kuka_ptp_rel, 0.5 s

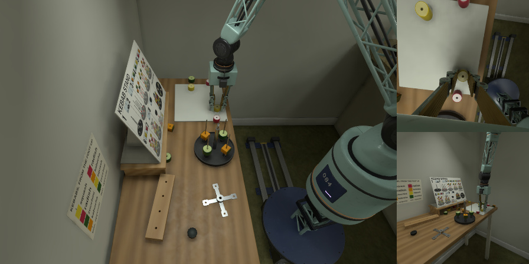R joints 51 43 118 0 19 52, 457 -522 39, 0 0 -100, -98 22 0, 32. Torso joints 158. Base. Camera 821 286 874, -20 -61 -77, -96 26 5

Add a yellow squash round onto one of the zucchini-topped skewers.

PTP_REL {A1 -3.05, A2 -7.03, A3 2.54, A4 -0.76, A5 4.52, A6 14.96}
GRIP(0.0)
